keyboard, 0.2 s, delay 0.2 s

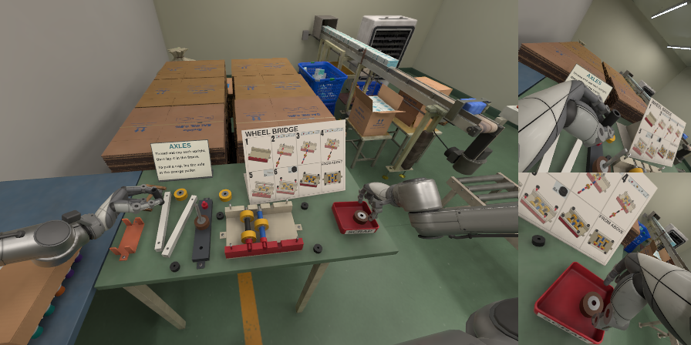R 376 599 444, 0 100 0, -5 0 100, 39, tips 12 12 134, 16 88 135, 7 47 74, -11 45 66. L -300 473 389, 89 30 35, 37 0 -93, 12, tips 16 -36 134, 26 -64 136, 7 -65 135, -11 -47 60. Base. Camera 666, 0 69 72, 100 0 0

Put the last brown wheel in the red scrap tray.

R> a40 r16 s2 q1 j2 x1 ring 0 0 2 L> x12
